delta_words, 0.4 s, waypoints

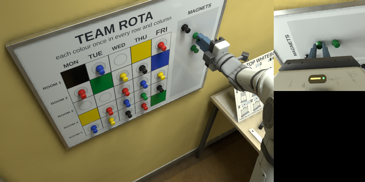R 213 594 720, -46 1 89, 0 100 -1, 19. Camera 1880, -3 78 63, 100 4 0

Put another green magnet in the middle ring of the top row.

R right 5 up 1 near 10 tipaway 0 close 19
